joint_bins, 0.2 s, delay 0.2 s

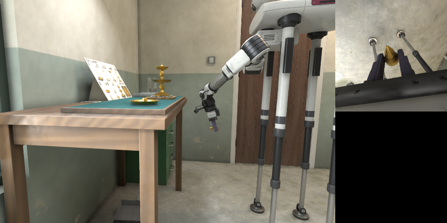R joints -85 99 127 135 87 59 -44, 447 85 648, -27 -23 -94, 9 -97 21, 29. Torso joints 542. Base. Camera 478 1279 894, 21 -97 -12, -98 -22 0

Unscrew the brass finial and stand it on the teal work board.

103 140 104 136 126 116 157 46 128 128 128 128
